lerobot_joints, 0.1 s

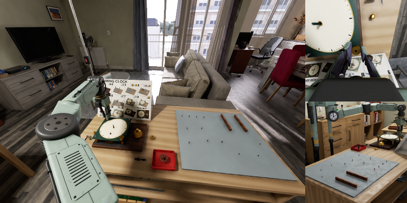R joints -43 101 100 52 -105 -89 -164, 871 201 99, 0 0 -100, 40 92 0, 24. Torso joints 587. Base. Camera 243 -14 606, 82 -13 -56, -16 -99 0
{"j1.pos": -42.9, "j2.pos": 101.4, "j3.pos": 100.1, "j4.pos": 51.8, "j5.pos": -105.1, "j6.pos": -89.1, "j7.pos": -164.4, "grip.pos": 20, "t1.pos": 586.9, "forward.pos": 0.0, "left.pos": 0.0, "turn_left.pos": 0.0}

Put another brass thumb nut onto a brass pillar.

{"j1.pos": -42.8, "j2.pos": 101.1, "j3.pos": 100.2, "j4.pos": 51.6, "j5.pos": -104.9, "j6.pos": -89.1, "j7.pos": -164.3, "grip.pos": 14, "t1.pos": 587.0, "forward.pos": -0.1, "left.pos": 0.1, "turn_left.pos": 0.0}
